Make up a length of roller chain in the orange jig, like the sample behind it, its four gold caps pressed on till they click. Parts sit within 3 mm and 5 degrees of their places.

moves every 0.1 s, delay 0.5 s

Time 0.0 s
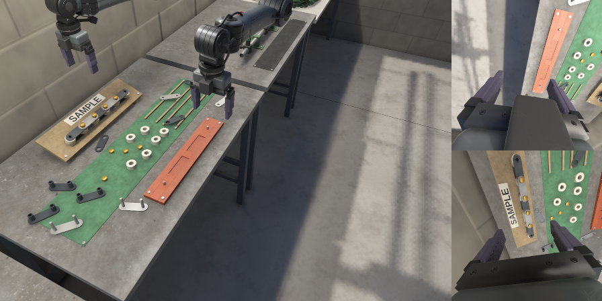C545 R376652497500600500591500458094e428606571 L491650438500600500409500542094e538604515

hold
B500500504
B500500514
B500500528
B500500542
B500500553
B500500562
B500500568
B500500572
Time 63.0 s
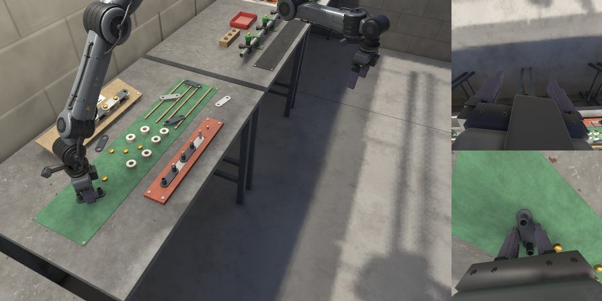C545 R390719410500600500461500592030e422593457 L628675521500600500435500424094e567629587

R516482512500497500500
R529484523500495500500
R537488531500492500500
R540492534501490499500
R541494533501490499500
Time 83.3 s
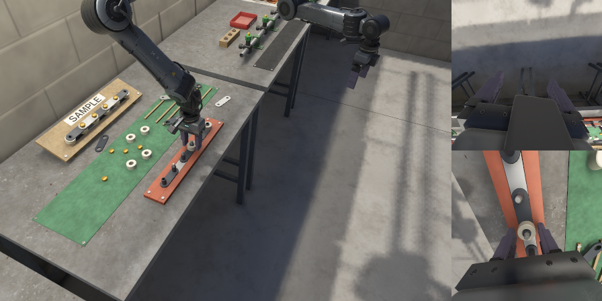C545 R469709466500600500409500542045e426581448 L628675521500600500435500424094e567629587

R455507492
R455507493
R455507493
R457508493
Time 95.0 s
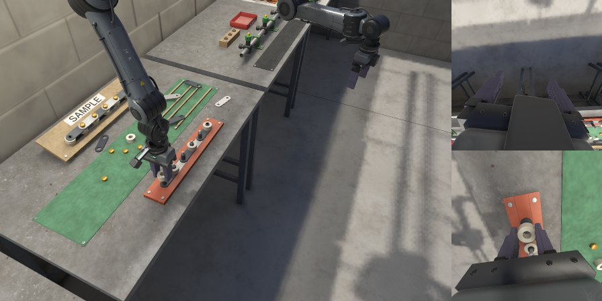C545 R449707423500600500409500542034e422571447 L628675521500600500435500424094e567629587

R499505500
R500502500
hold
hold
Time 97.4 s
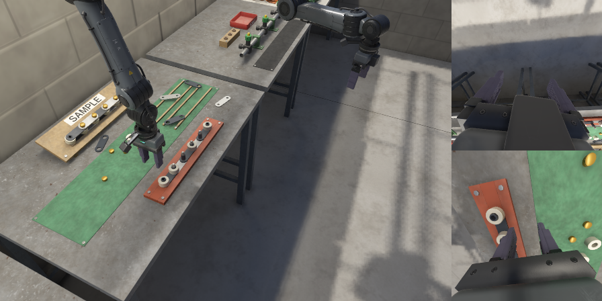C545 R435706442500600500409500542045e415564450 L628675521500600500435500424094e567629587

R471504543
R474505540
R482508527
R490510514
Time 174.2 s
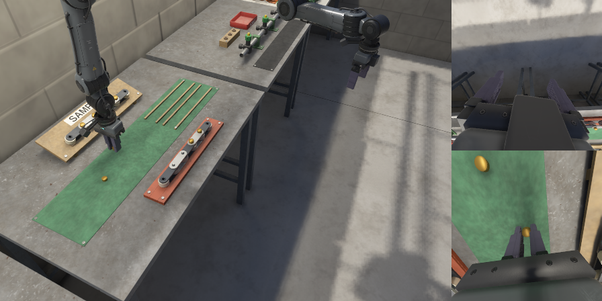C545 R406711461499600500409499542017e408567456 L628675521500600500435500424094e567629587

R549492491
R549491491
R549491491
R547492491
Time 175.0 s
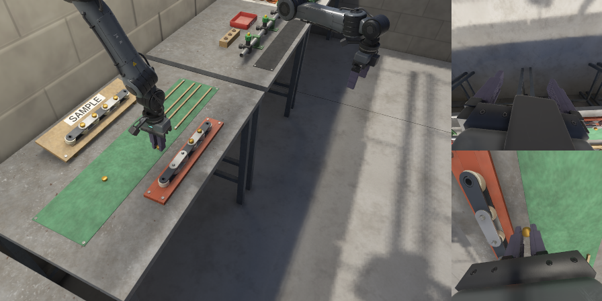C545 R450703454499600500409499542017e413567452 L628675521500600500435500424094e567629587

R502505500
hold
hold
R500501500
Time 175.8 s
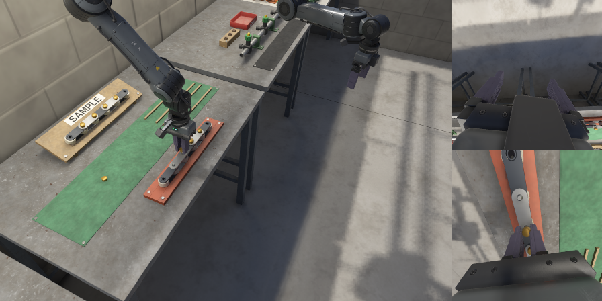C545 R463704452499600500409499542017e416575452 L628675521500600500435500424094e567629587

R500507500
R500508500e503504499
R500505500
hold
hold
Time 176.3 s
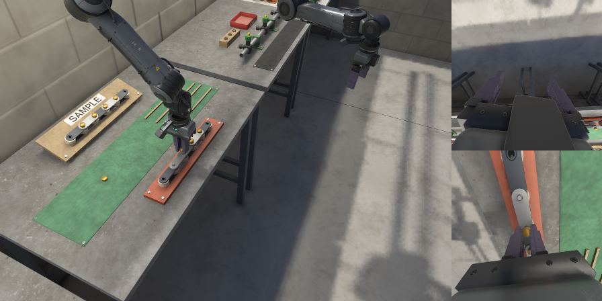C545 R463705452499600500409499542017e416576452 L628675521500600500435500424094e567629587

R500500500500500500510
hold
hold
hold
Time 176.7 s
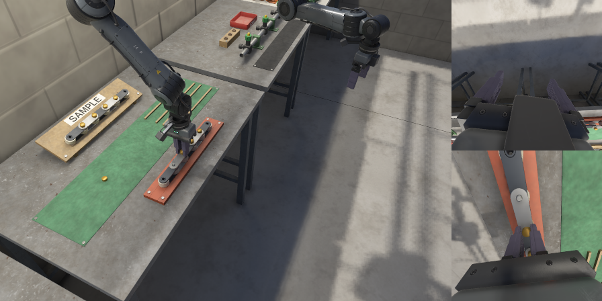C545 R463707452499600500409499542017e417577452 L628675521500600500435500424094e567629587

hold
hold
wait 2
R498492500
R494484498
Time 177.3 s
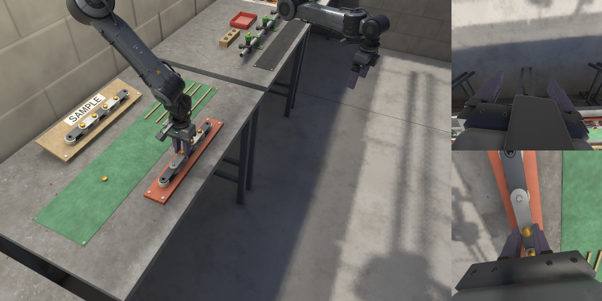C545 R463707452499600500409499542027e417578452 L628675521500600500435500424094e567629587

R479486493
R464494489
R453501487
R451505484
R450506484
R450507485
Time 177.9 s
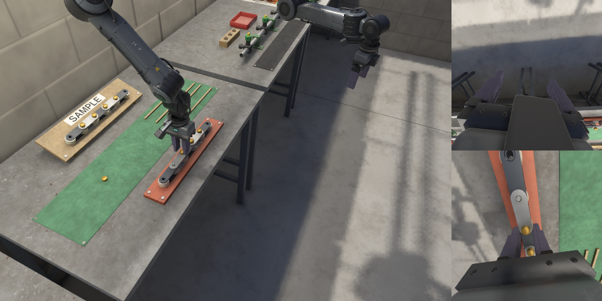C545 R459702450499600500409499542027e415571451 L628675520500600500435500424094e567629587

R450507485
R450507485
R450507484
R451507484
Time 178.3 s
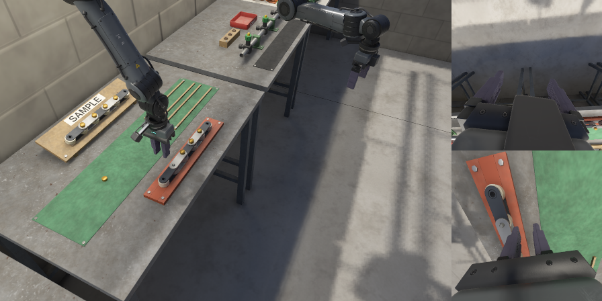C545 R440704444499600500409499542027e413563451 L628675521500600500435500424094e567629587

R453507486
R457508487
R471510491
R485511496
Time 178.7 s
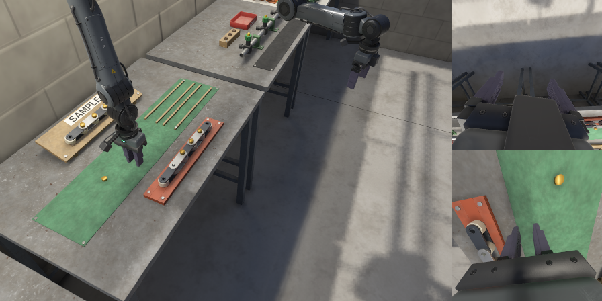C545 R418707436499600500409499542027e411564452 L628675521500600500435500424094e567629587

R495508499
hold
hold
hold
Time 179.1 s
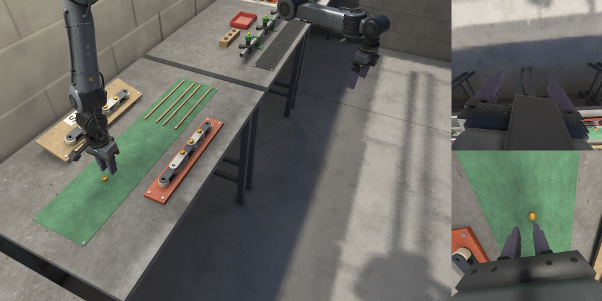C545 R398711429499600500409499542027e410570455 L628675521500600500435500424094e567629587

R501503500
R501507499
R501511499
R501512500
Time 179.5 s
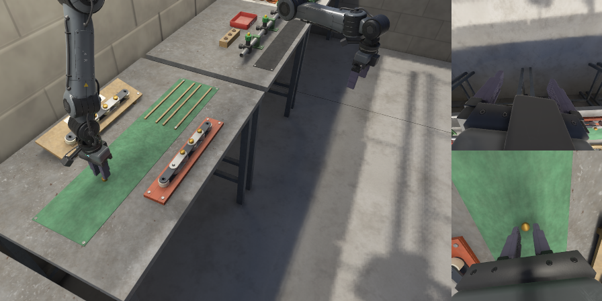C545 R396713429499600500409499542027e410572455 L628675521500600500435500424094e567629587

R500510501
R500507500
hold
hold
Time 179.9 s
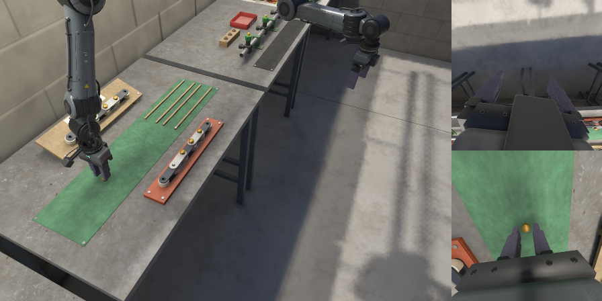C545 R396715429499600500409499542027e411576456 L628675521500600500435500424094e567629587

R500500500500500500472
hold
hold
hold
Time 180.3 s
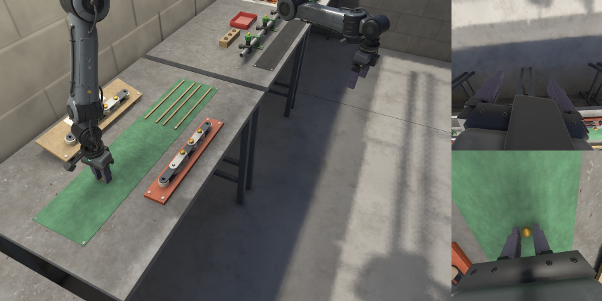C545 R397719429499600500409499542027e411579457 L628675521500600500435500424094e567629587

hold
hold
hold
hold
R503493501
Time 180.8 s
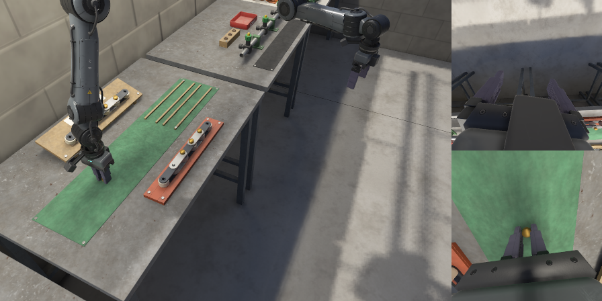C545 R397719429499600500409499542018e411579457 L628675521500600500435500424094e567629587

R508485501
R522482502
R538483504
R548486505
R551488505
R550489506
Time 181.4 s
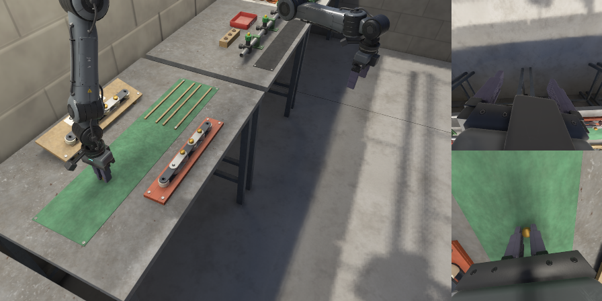C545 R399714429499600500409499542018e411575456 L628675521500600500435500424094e567629587

R550490505
R550491506
R551490506
R550490506
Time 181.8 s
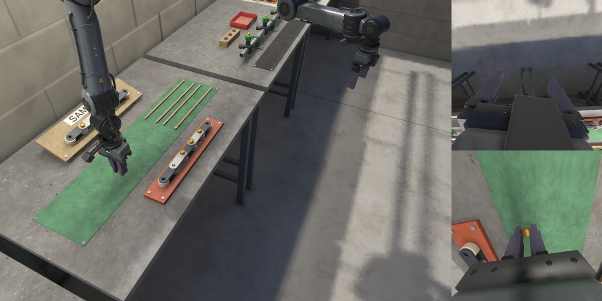C545 R420708432499600500409499542018e412567452 L628675521500600500435500424094e567629587

R546492505
R534497503
R522503502
R510505501
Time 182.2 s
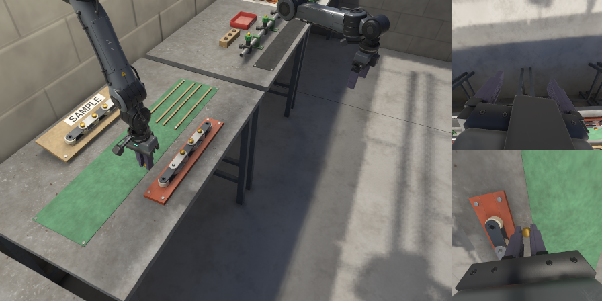C545 R440704435499600500409499542018e413566451 L628675521500600500435500424094e567629587

R502505501
hold
hold
hold
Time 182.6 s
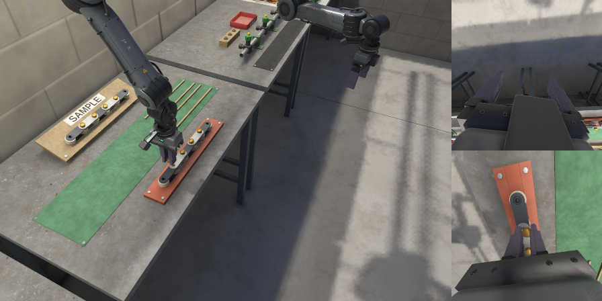C545 R456703437499600500409499542018e416571451 L628675521500600500435500424094e567629587

R500502500
R500504499
R500507499
R500508500
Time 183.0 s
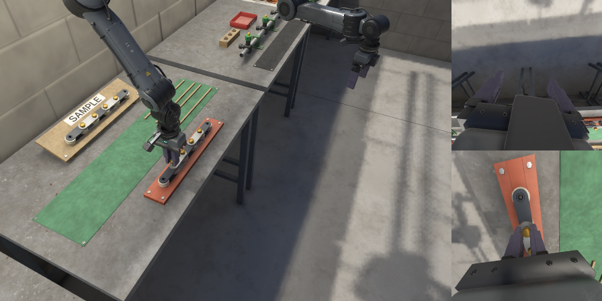C545 R456704437499600500409499542018e416572451 L628675521500600500435500424094e567629587

R500505500
R499502500
hold
hold
R499501500500500500510
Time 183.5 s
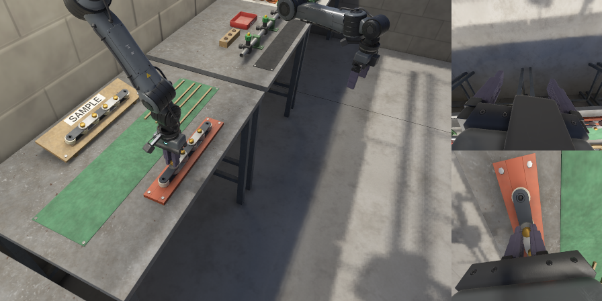C545 R456706437499600500409499542018e417575451 L628675521500600500435500424094e567629587

hold
hold
hold
hold
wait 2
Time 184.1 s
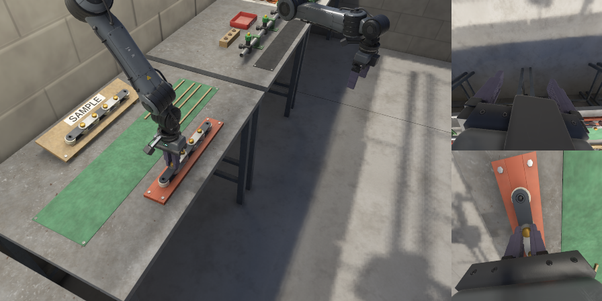C545 R456707437500600500409500542018e417575451 L628675521500600500435500424094e567629587

hold
R501492500
R502485502500500500472
R506486513
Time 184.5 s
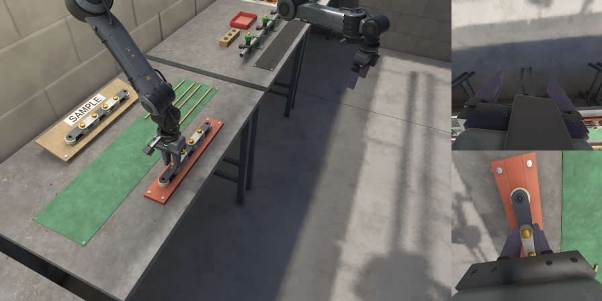C545 R456707437499600500409499542028e417575451 L628675521500600500435500424094e567629587

R512493526
R519498538
R522499544
R523500546
R523501547
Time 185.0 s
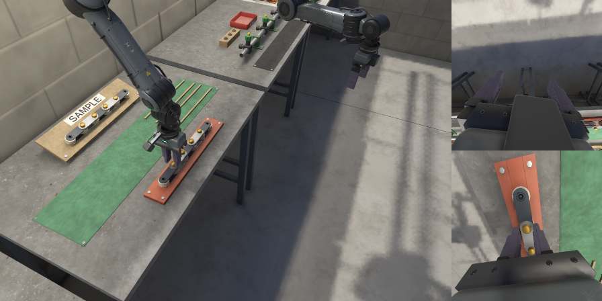C545 R457703439499600500409499542028e416572451 L628675520500600500435500424094e567629587

R523500546
R522500544
R518503536
R513506526
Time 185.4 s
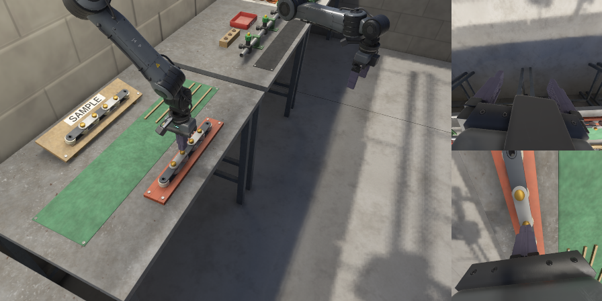C545 R466702458499600500409499542000e416575452 L628675521500600500435500424094e567629587

R506509513
R501510503e504507501
R500510499e504505500
R500514499
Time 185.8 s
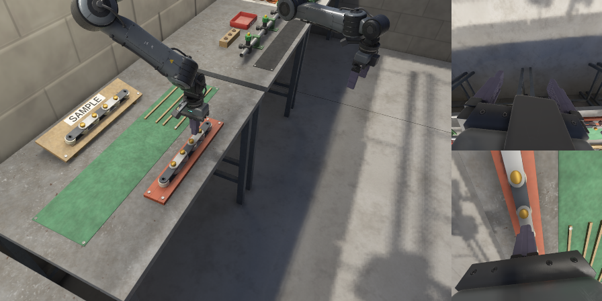C545 R475703478499600500409499542000e418585455 L628675521500600500435500424094e567629587

R499514499
hold
hold
R499507499
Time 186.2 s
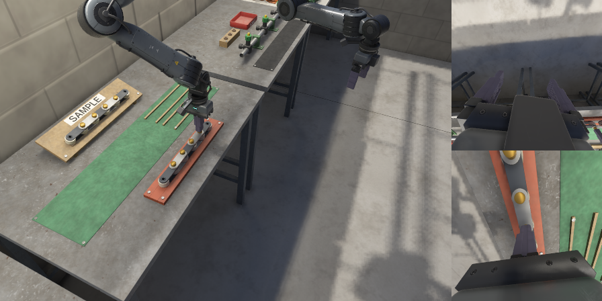C545 R476705480500600500409499542000e419588456 L627675520500600500435500424094e567629587

R499501499
R497495494
R494490488
R489492477
R485498470
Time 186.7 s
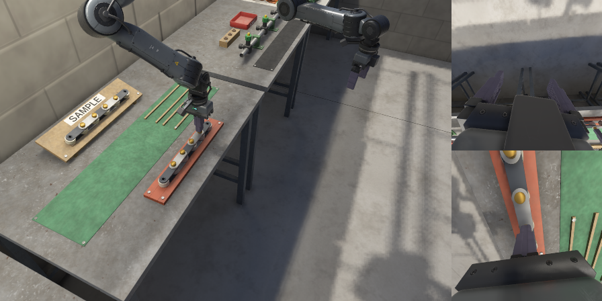C545 R476705480500600500409499542000e419588456 L627675520500600500435500424094e567629587

R486503472
R490506480
R496509491
R499510498
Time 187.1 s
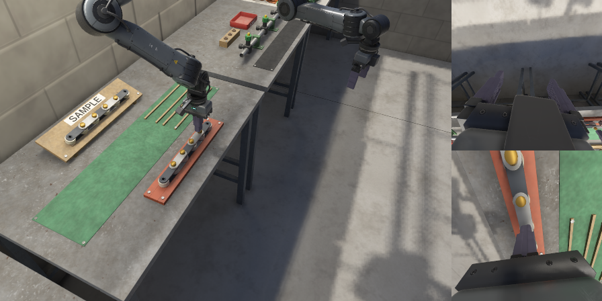C545 R474702475499600500409499542000e418584454 L628675521500600500435500424094e567629587

R499510500
R499514501
R499514501
hold
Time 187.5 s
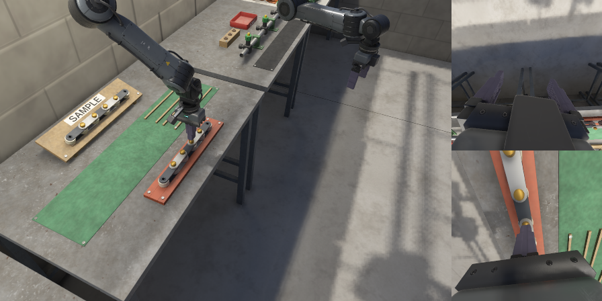C545 R469704466499600500409499542000e417581453 L628675520500600500435500424094e567629587

hold
R499507501
R499501500
R497495496
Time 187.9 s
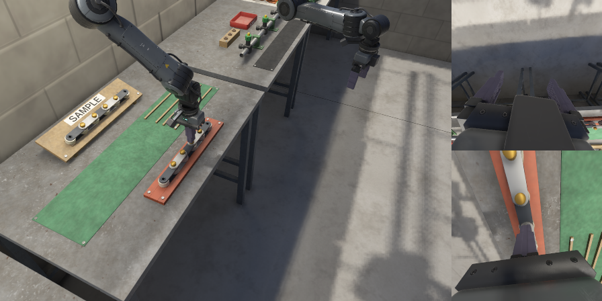C545 R469705466500600501409500542000e417581453 L627675520500600500435500424094e567629587

R494490489
R489492478
R485498470
R487503473
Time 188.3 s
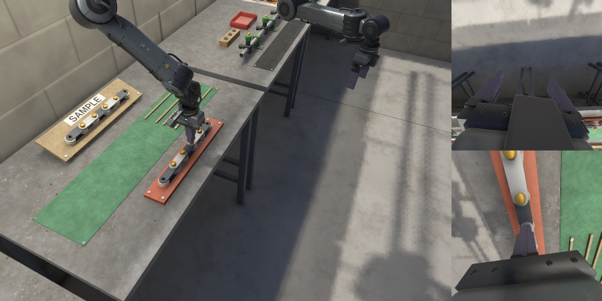C545 R469705466499600500409499542000e417581453 L628675521500600500435500424094e567629587

R491506481
R495509491
R498510497
R500511500
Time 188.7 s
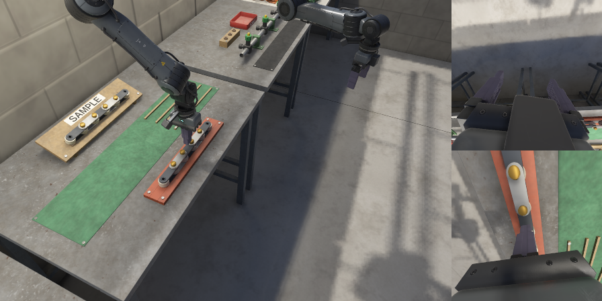C545 R464702455499600500409499542000e416575452 L628675520500600500435500424094e567629587

R500514501
R500514501
hold
hold
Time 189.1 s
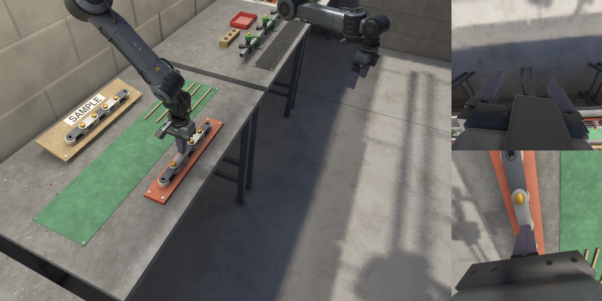C545 R463705451500600500409499542000e416575452 L628675520500600500435500424094e567629587

hold
R499507500
R499501500
R497495495
R494491488
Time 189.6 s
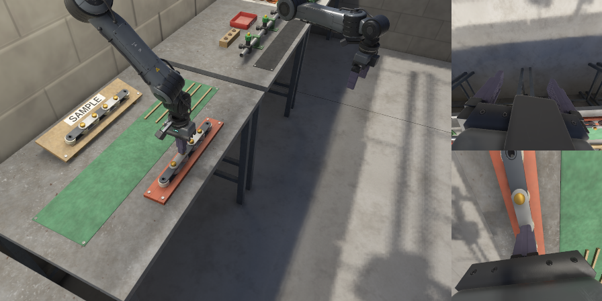C545 R463705451500600501409499542000e416576452 L627675520500600500435500424094e567629587

R490492477
R486497470
R487503473
R490506481
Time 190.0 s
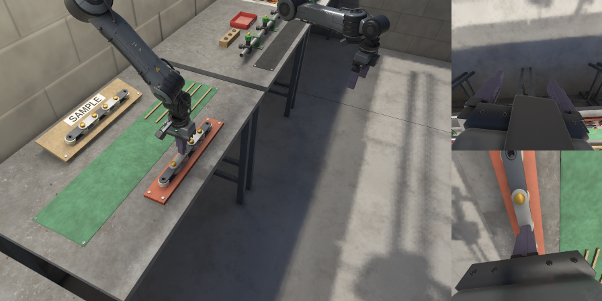C545 R462704451499600500409499542000e416575451 L628675521500600500435500424094e567629587

R495509492
R498511498
R500511501
R500513501
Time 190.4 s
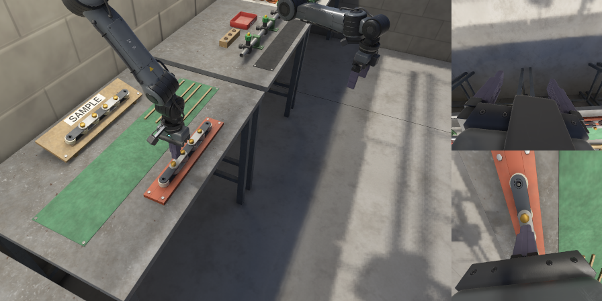C545 R457703438499600500409499542000e416571451 L628675520500600500435500424094e567629587

R500514501
hold
hold
R500505501
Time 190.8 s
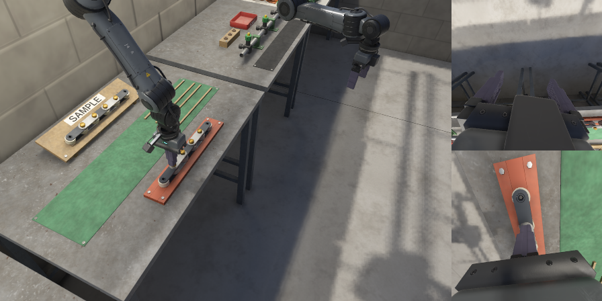C545 R456705437500600500409499542000e416573451 L627675520500600500435500424094e567629587

R499495502499500500540
R497476504499500500540
R494458507499500500540
R487455513500500500540
R481460521500500500540
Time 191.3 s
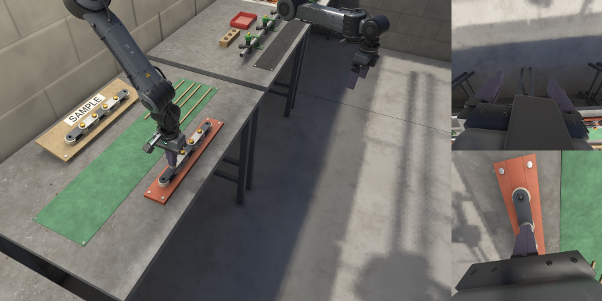C545 R456705437499600501409499542000e416573451 L628675520500600500435500424094e567629587

R477466526500500500540
R477472525500500500540
R483481519501500500537
R489489512
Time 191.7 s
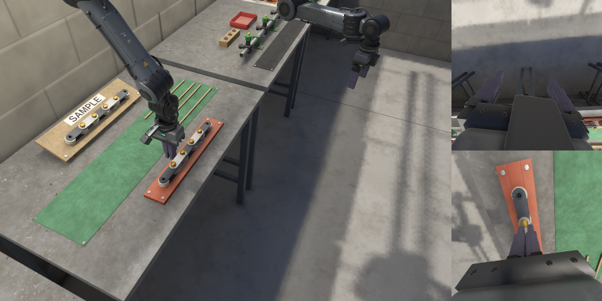C545 R454692439500600499409500542020e414557449 L628675520500600500435500424094e567629587

R495495505
hold
hold
hold
